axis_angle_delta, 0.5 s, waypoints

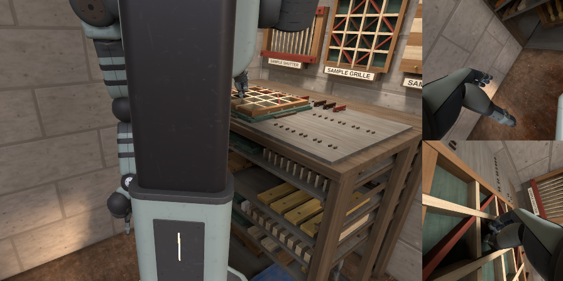R 538 -142 872, 4 -23 -97, 99 -9 6, 2, tips 12 32 104, 19 46 105, 5 46 104, -8 36 47. L 155 258 489, 7 3 -100, -90 -42 -7, 81, tips 13 10 103, 18 -89 104, 3 -89 105, -11 -90 102. Base. Camera -578 -86 1150, 91 6 -40, 7 -100 3

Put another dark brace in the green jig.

right position: 0.0 -0.1 -0.1; rotation: 0.67 0.39 0.63 0.3; gripper: 0.6; thumb: 0.0 -0.3 -0.1; index: 0.0 0.2 0.0; middle: 0.1 0.2 0.0; ring: 0.0 0.0 0.0
left position: 0.0 0.0 0.0
base: 0.0 0.0 0.0
